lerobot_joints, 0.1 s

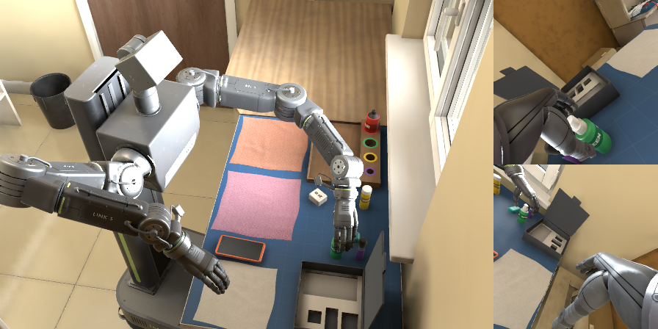R joints 21 137 -21 136 105 -32 35, 381 -346 227, 0 0 -100, 100 0 0, 81, tips 13 -10 103, 18 89 104, 3 90 105, -11 90 102, -24 88 86. L joints 84 17 -91 61 118 -45 -45, 625 -35 85, 5 -19 -98, -27 94 -20, 65, tips 13 -1 104, 18 -78 106, 3 -77 105, -11 -78 102, -22 -76 91. Torso joints 619. Base. Camera 745 -858 1247, -29 62 -72, 92 38 -5
{"right_j1.pos": 20.8, "right_j2.pos": 137.2, "right_j3.pos": -21.4, "right_j4.pos": 135.8, "right_j5.pos": 105.1, "right_j6.pos": -31.6, "right_j7.pos": 34.9, "right_grip.pos": 100, "right_thumb_x.pos": 12.5, "right_thumb_y.pos": -10.3, "right_thumb_z.pos": 103.3, "right_index_x.pos": 17.8, "right_index_y.pos": 89.0, "right_index_z.pos": 104.3, "right_middle_x.pos": 3.3, "right_middle_y.pos": 89.6, "right_middle_z.pos": 105.3, "right_ring_x.pos": -10.6, "right_ring_y.pos": 89.9, "right_ring_z.pos": 102.2, "right_little_x.pos": -23.7, "right_little_y.pos": 87.8, "right_little_z.pos": 85.8, "left_j1.pos": 84.3, "left_j2.pos": 17.4, "left_j3.pos": -91.1, "left_j4.pos": 61.2, "left_j5.pos": 118.4, "left_j6.pos": -45.1, "left_j7.pos": -44.7, "left_grip.pos": 80, "left_thumb_x.pos": 12.9, "left_thumb_y.pos": -0.6, "left_thumb_z.pos": 104.3, "left_index_x.pos": 18.1, "left_index_y.pos": -77.9, "left_index_z.pos": 105.6, "left_middle_x.pos": 3.3, "left_middle_y.pos": -77.5, "left_middle_z.pos": 105.4, "left_ring_x.pos": -10.8, "left_ring_y.pos": -78.1, "left_ring_z.pos": 102.1, "left_little_x.pos": -22.5, "left_little_y.pos": -76.0, "left_little_z.pos": 91.3, "t1.pos": 618.9, "forward.pos": 0.0, "left.pos": 0.0, "turn_left.pos": 0.0}

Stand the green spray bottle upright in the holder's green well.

{"right_j1.pos": 20.9, "right_j2.pos": 137.2, "right_j3.pos": -21.4, "right_j4.pos": 135.8, "right_j5.pos": 105.1, "right_j6.pos": -31.5, "right_j7.pos": 34.9, "right_grip.pos": 100, "right_thumb_x.pos": 12.5, "right_thumb_y.pos": -10.3, "right_thumb_z.pos": 103.3, "right_index_x.pos": 17.8, "right_index_y.pos": 89.0, "right_index_z.pos": 104.3, "right_middle_x.pos": 3.3, "right_middle_y.pos": 89.6, "right_middle_z.pos": 105.3, "right_ring_x.pos": -10.6, "right_ring_y.pos": 89.9, "right_ring_z.pos": 102.2, "right_little_x.pos": -23.7, "right_little_y.pos": 87.8, "right_little_z.pos": 85.8, "left_j1.pos": 81.8, "left_j2.pos": 17.1, "left_j3.pos": -90.8, "left_j4.pos": 60.4, "left_j5.pos": 117.6, "left_j6.pos": -43.8, "left_j7.pos": -46.3, "left_grip.pos": 80, "left_thumb_x.pos": 12.9, "left_thumb_y.pos": -0.7, "left_thumb_z.pos": 104.4, "left_index_x.pos": 18.1, "left_index_y.pos": -78.1, "left_index_z.pos": 105.6, "left_middle_x.pos": 3.4, "left_middle_y.pos": -77.7, "left_middle_z.pos": 105.4, "left_ring_x.pos": -10.8, "left_ring_y.pos": -77.6, "left_ring_z.pos": 102.0, "left_little_x.pos": -23.3, "left_little_y.pos": -79.5, "left_little_z.pos": 89.8, "t1.pos": 618.9, "forward.pos": 0.1, "left.pos": 0.1, "turn_left.pos": 0.0}
